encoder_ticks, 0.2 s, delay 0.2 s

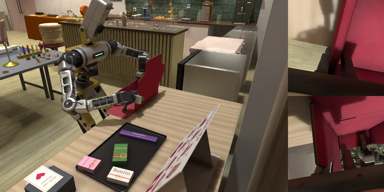R joints 39 36 -40 92 105 -65 118, 467 -50 842, 2 91 -42, -100 2 -2, 24. L joints 56 50 -61 125 73 -102 67, 353 184 813, 2 -1 -100, -1 -100 1, 23. Torso joints 313. Base. Camera 1047 -1068 1445, -43 79 -45, 88 48 0
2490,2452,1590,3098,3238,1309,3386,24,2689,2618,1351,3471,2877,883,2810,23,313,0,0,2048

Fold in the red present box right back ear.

2472,2484,1620,3099,3272,1296,3367,24,2687,2612,1337,3467,2864,872,2818,0,313,0,0,2048
